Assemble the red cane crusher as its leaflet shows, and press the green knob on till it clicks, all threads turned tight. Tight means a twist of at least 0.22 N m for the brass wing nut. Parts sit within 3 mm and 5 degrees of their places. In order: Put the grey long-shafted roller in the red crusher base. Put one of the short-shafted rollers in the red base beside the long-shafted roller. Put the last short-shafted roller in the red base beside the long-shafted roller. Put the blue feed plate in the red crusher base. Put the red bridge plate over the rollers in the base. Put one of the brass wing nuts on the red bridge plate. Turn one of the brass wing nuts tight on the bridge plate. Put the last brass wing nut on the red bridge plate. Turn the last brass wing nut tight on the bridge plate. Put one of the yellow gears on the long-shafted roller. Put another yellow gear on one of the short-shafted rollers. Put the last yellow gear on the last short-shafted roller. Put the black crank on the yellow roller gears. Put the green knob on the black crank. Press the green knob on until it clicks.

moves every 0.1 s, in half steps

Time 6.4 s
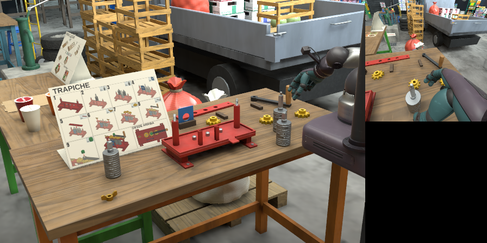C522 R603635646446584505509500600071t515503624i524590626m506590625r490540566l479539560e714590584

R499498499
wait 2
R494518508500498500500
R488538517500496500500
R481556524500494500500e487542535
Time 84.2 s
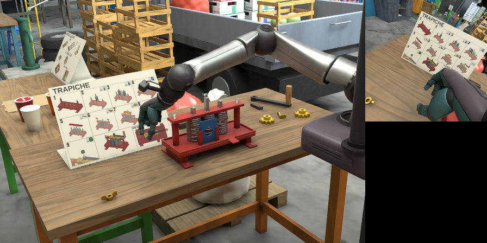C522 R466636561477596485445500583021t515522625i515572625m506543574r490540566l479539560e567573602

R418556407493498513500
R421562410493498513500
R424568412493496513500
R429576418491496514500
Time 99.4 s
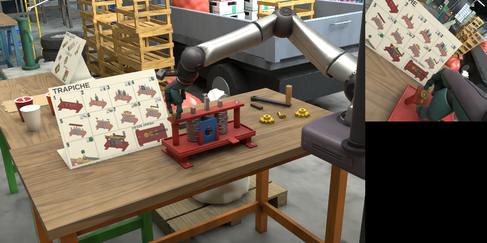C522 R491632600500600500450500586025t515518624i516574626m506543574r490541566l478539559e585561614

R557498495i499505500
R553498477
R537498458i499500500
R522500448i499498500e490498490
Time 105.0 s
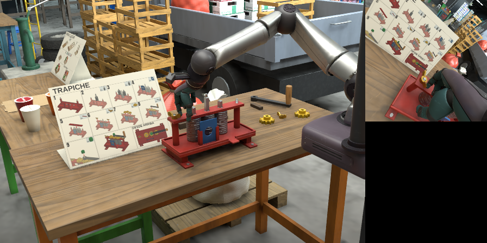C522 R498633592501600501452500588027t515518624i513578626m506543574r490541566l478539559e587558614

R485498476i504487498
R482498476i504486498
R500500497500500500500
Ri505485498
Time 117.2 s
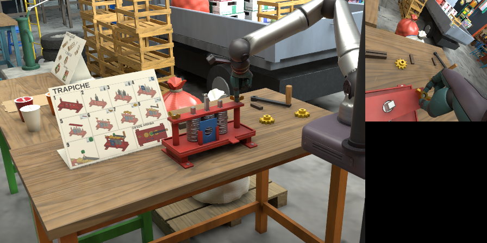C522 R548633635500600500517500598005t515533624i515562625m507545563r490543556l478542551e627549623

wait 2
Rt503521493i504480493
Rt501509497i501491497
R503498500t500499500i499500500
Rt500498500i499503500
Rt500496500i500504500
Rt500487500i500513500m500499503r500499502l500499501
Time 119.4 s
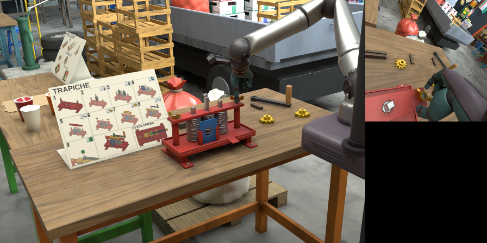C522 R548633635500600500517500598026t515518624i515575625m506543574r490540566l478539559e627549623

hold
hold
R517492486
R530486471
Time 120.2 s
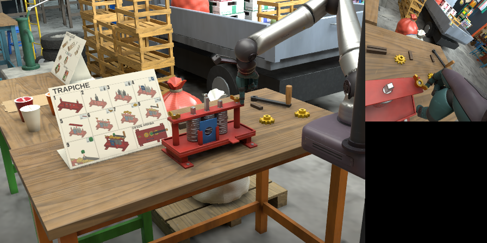C522 R552632626499600500518500598027t515518624i515578625m506543574r490540566l478539559e629545620

R467500457
R454500472i500496500
R448500495e449520508
R450498515i501495500e459522509
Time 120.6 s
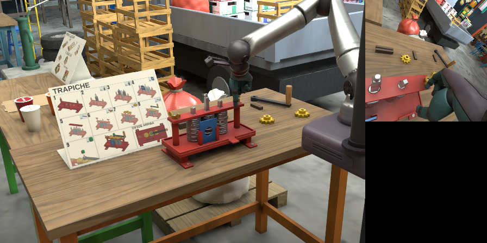C522 R546632622500600500518500598026t515518624i514576625m506543574r490540566l478539559e621546620

R461498535e476522512
R477498548
R498500552
R519500551i500502500
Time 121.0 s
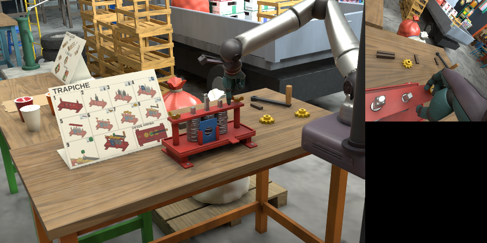C522 R540632629500600500518500598024t515518624i516571625m506543574r490540566l478539559e619549622

R539500540i500503500
R552500525i499504501
R557500504i499505501
R555498485i499505501
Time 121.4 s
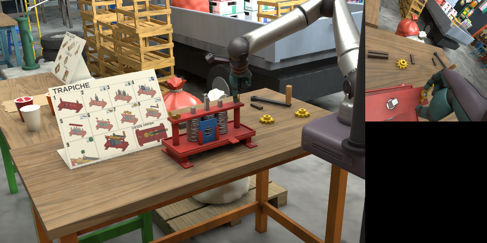C522 R548632633499600500517500598025t515518624i516574626m506543574r490540566l478539559e626548622

R544498465i499504500
R529498452
R508500445e487496496
R487500446
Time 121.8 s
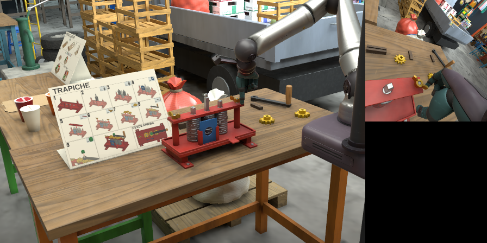C522 R552632627499600500518500598028t515518624i515580626m506544574r490540566l478539559e629545620

R468500456i500496499
R455500471i500495499
R448500492i500494499
R450500512i501495500
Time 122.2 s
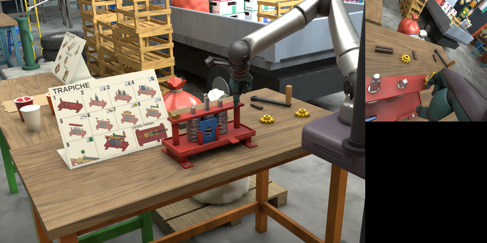C522 R545632622500600500518500598027t515518624i514577625m506543574r490540566l478539559e621546620

R461500532i501495500
R475500546
R495500552
R515498553i501501501
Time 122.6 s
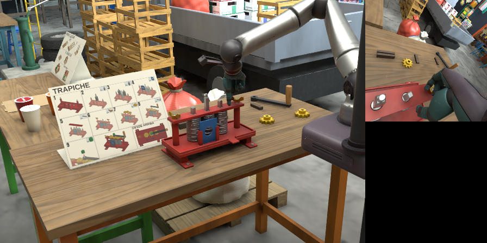C522 R540632628500600500518500598024t515518624i515571625m506543574r490540566l478539559e618549621

R535498542i501503501e541502508
R549498528i500504501
R556500507i500505500
R557500487i499505500
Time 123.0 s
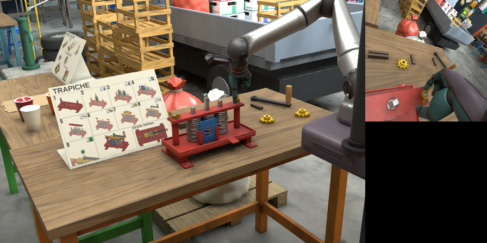C522 R547632634499600500517500598025t515518624i516573625m506543574r490540566l478539559e625548622

R546500467
R532500452
R512500446i499500500
R491500445i499498500
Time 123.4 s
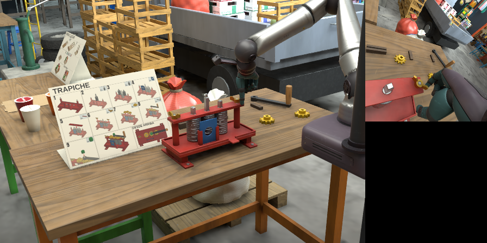C522 R552633627499600500518500598028t515518624i515579626m506544574r490540566l478539559e629545620

R470500454i499497500
R455498468i500495500
R449498491e449518508
R449498510i501494499e456522509
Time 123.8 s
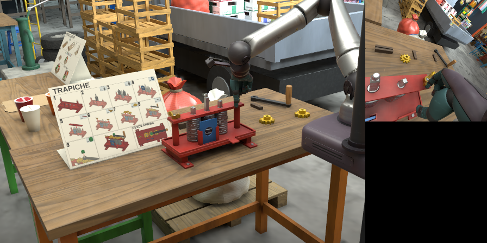C522 R545633622500600500518500598027t515518624i514577626m506543574r490540566l478539559e621546620

R458500532i501495499e472522511
R471500545i501496499e487518510
R493500551i501499500e507512510
R515500553e525506509
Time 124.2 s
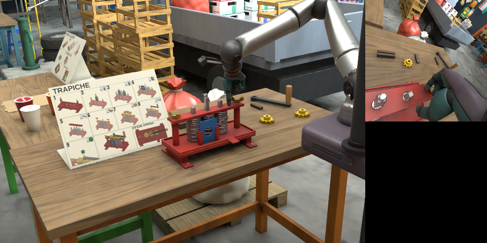C522 R540633628500600500518500598024t515518624i515571624m506543574r490540566l478539559e618549621

R535500544i500503501e539498506
R549500531i500504501e548492501
R555498508i500505501e548486495
R557498490i499505501e543484492
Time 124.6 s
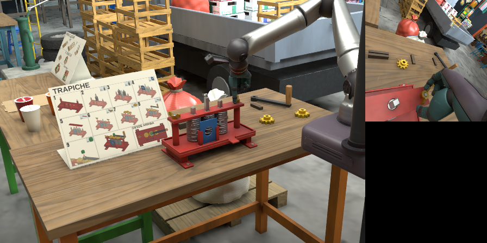C522 R546633634500600500517500598024t515518624i516572625m506543574r490540566l478539559e625548622

R547498468e530484491
R535500455
R512500446
R494500445
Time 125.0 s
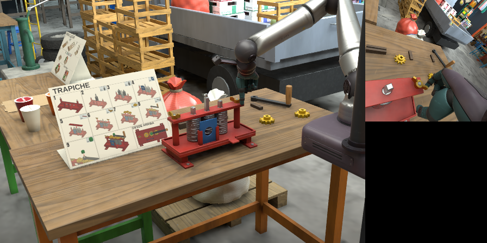C522 R552633627499600500518500598028t515518624i515579626m506544574r490540566l478539559e629545620

R471500453i499497499
R457500467
R449500488i500495499
R448500506i501495499
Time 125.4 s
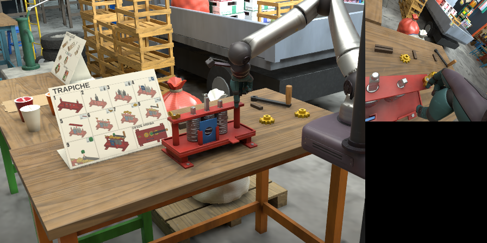C522 R545633623500600500518500598027t515518624i514578625m506543574r490540566l478539559e621546620

R457498528i502495499
R470498543i502496500
R492500552
R512500553e522512512
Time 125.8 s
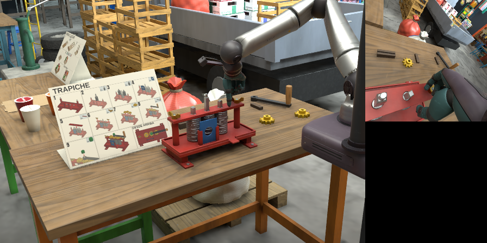C522 R540633629500600500518500598024t515518624i516571625m506543574r490540566l478539559e618548621

R532500544i500502501
R548500532i500504501
R556498512i499505501
R557498492
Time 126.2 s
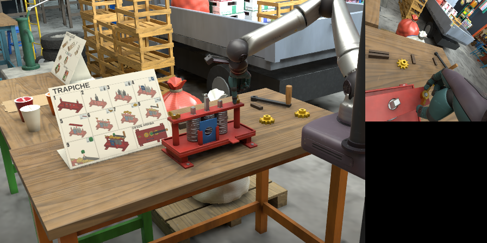C522 R547633634499600500517500598025t515518624i516573626m506543574r490540566l478539559e625548622

R547498471i499504500
R536500460i499503500
R520500464
Ri499499500
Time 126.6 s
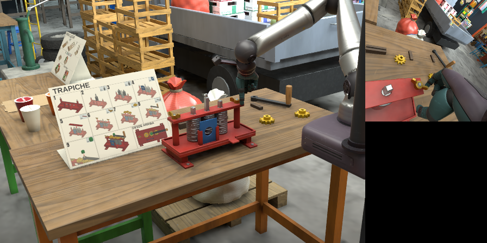C522 R552633629499600500517500598028t515518624i515579626m506544574r490540566l478539559e629545620

Ri499497499
hold
Ri500496499
Ri500496500
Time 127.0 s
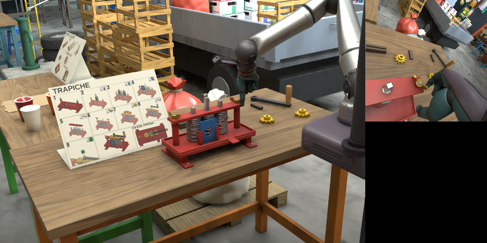C522 R552633628499600500517500598027t515518624i514578625m506543574r490540566l478539559e629545620

Ri500496500
R503498497i501495500
R502498493
R500498489
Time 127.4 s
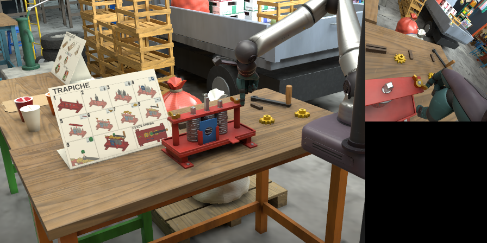C522 R552633628500600500518500598027t515518624i515577625m506543574r490540566l478539559e629545620

R499498484i500495500
R497498483
R496498484
R495498483
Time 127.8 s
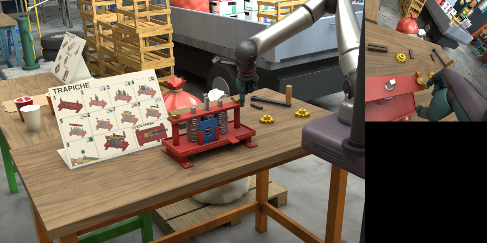C522 R552633626500600500518500598027t515518624i515577626m506543574r490540566l478539559e627545619

R493498484
R490498484i501494499
R489500486i501492499e484508504
R489500486e483508505
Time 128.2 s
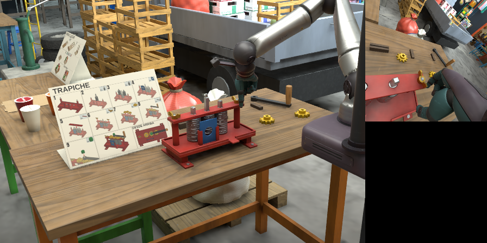C522 R551633624500600500518500598028t515518624i514579626m506543574r490540566l478539559e626545619

R486500486i502490499e483508505
R485498487i503489498
R482498487i503487498
R480498488i503486498
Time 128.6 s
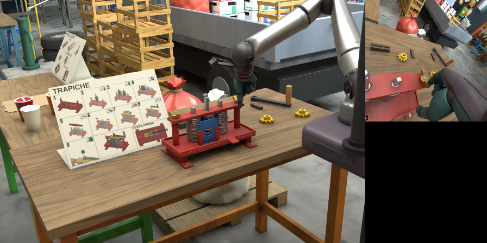C522 R549633623500600500519500598029t515518624i513581625m506543574r490540566l478539559e623546620

R478498491i504484498
R475498491i504483498
R473498493i504482498
R499500499500500500500i505481498
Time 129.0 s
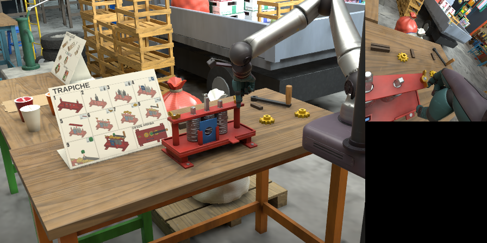C522 R548633623501600500520500598029t515518624i513581625m506543574r490540566l478539559e621546620

Ri505480498
Ri505480498
Ri504482497
Ri504482497
hold
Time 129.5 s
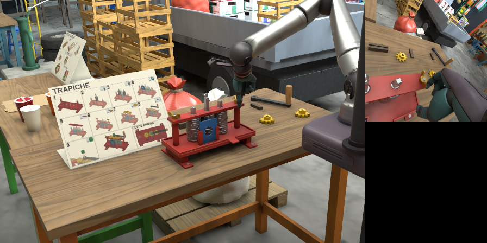C522 R549633624501600500521499598026t515518624i516576625m506543574r490540566l478539559e622546620

Ri503483497
R496500493
R502500493
R507500496
R513498499i502484497
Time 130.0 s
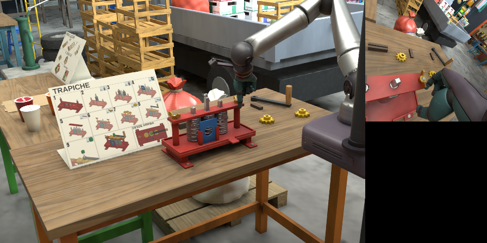C522 R550634624501600500520499598024t515518624i516572625m506543574r490540566l478539559e623545620

R511480500
R508456500i501493498
R513448507501502504500i500502500
R525456517503508509500i498513502
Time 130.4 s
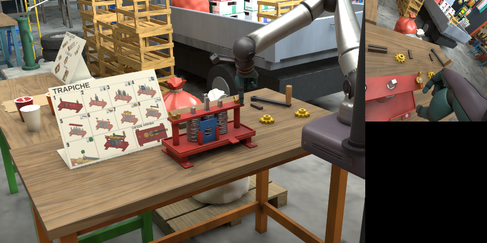C522 R551629624500600500519500598019t515518624i518561623m506544574r490540566l478539559e627542618

R543482533504516518500i497514502e562490493
R559506549505522526500e579500499
R571528559508526531500i499505501e586508503
R575540564509528533500e585512501
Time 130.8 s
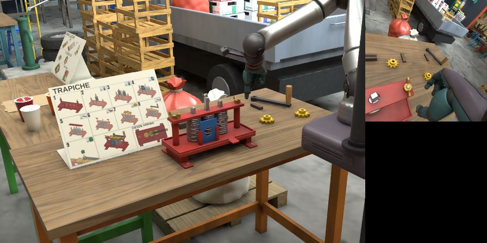C522 R557627630491600503528500596025t515518624i515574625m506544574r490540566l478539559e638541617

R577546565512530533500e578516500
R577548565515530533500e571520501
R574552565516530531500e564526505
R572554563516530531500e558532511
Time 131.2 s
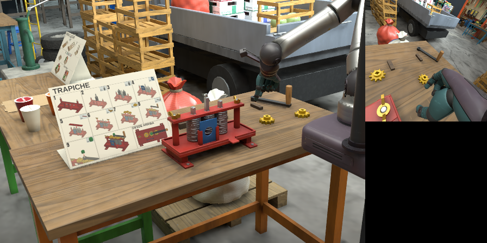C522 R570636642472595514545500589026t515518624i515576626m506544574r490540566l478539559e651544617

R568558562516530531500e549540516
R565558562519530531500e545550523
R563562562521530530500e538560530
R558564563522530529500e532572536
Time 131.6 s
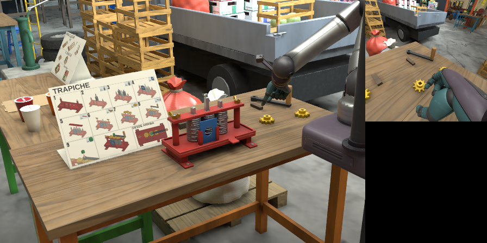C522 R580645653460587529560501580026t515518624i515576626m506544574r490540566l478539559e659552620

R551568562524530527500e521582541
R543572559524530524500e511590545
R529566550521526522500e499588542
R515558538520522517500e491580539
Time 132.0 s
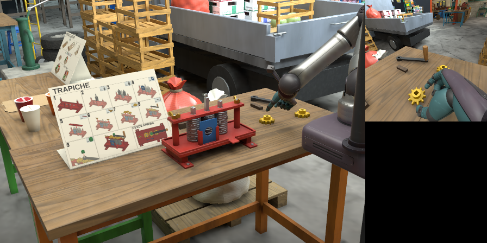C522 R588656664454576546572501569026t515518624i515576626m506544574r490540566l478539559e662565627

R504540524514514512500e488558528
hold
hold
hold
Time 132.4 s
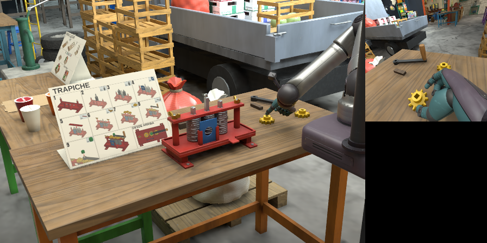C522 R588661668454571553576501565026t515518624i515576626m506544574r490540566l478539559e660573630

hold
R497510511500504500500
R494522523500506500500
R488532531500506500500
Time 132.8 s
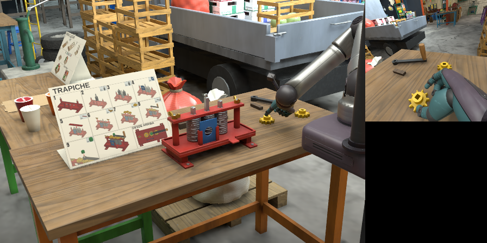C522 R587663670455571555577500563026t515518624i515576626m506544574r490540566l478539559e659574631

R487534529
R485532525500502500500
R487526521
R490518513
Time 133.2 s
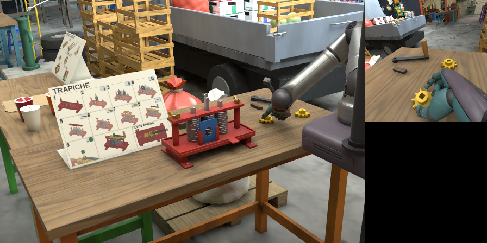C522 R585668674455571555578501563026t515518624i515576626m506544574r490540566l478539559e656579634

R496508507
hold
Rt500505500i500495500
hold
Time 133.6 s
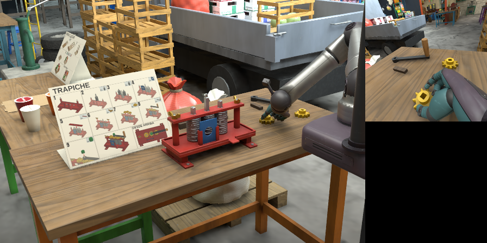C522 R585669675456571555578500562023t516521624i515574626m506543574r490540566l478539559e655580634

Rt500505500i500495500
Rt500504500i500494500
Rt500504500
Ri500494500
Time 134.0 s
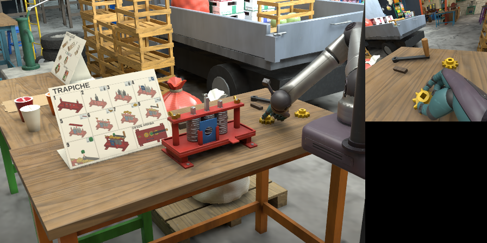C522 R585669675456571555578500562015t516525624i515568626m506543574r490540566l478539559e655580634

Rt500504500i500499500
Rt501513497i502485496m500500499r500500499l501500499
Rt502527490i504472488m500500497r500500497l501500497
Rt504538483i507461481
Ri507463482m500500497r500500497l501500497
